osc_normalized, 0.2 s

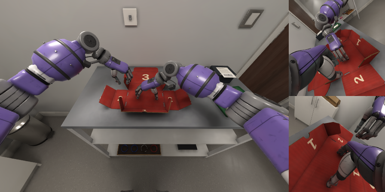R 551 -16 15, 2 3 -100, 11 99 3, 96, tips 15 -10 123, 21 102 125, 4 103 125, -13 103 121. L 580 114 108, 7 1 -100, -5 100 0, 27, tips 16 -26 124, 18 -68 125, 4 -68 125, -13 -65 121. Base. Head 0 48. Camera 177 0 443, 67 0 -74, 0 -100 0

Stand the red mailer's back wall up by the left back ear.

[0.000, 0.000, 0.000, 0.000, 0.000, 0.000, -0.73, 0.000, 0.000, 0.000, 0.000, 0.000, 0.000, 0.000, 0.000, 0.000, 0.000, 0.000, 0.000, 0.264, 0.009, -0.025, 0.012, -0.088, 0.058, 0.39, 0.000, 0.000, 0.000, 0.008, 0.001, 0.000, 0.000, 0.000, 0.000, 0.000, 0.000, 0.000, 0.000, 0.000, 0.000, 0.000, 0.000]
